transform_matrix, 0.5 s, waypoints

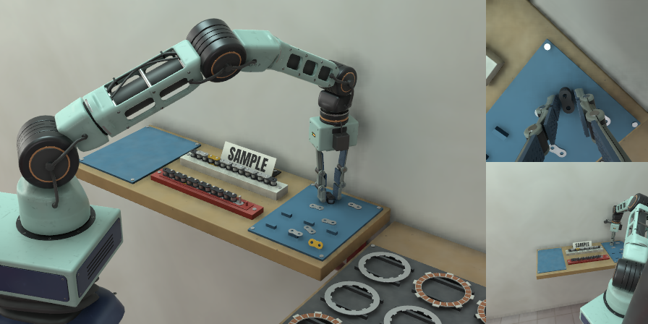R 473 -460 912, -1 0 -100, 57 -82 -1, 26. Base. Camera -1154 -693 1846, 85 23 -47, 26 -97 0
matrix: 0.824 0.567 -0.006 0.473 0.567 -0.824 0.004 -0.460 -0.002 -0.007 -1.000 0.912; gripper: 0.026
base: 0.000 0.000 0.000

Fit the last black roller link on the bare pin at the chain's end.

matrix: 0.824 0.567 -0.005 0.473 0.567 -0.824 0.003 -0.459 -0.002 -0.006 -1.000 0.910; gripper: 0.013
